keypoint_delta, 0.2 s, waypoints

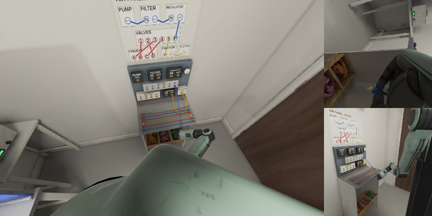R 167 888 424, -10 76 64, -98 4 -20, 0, tips 22 43 127, 25 67 130, 8 52 80, -13 49 72. Base. Head -65 52. Camera 1625, 0 79 62, 100 0 0

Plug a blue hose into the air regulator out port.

R500500500t503514493i503487492m500500497r500501498 B500500500 E501500
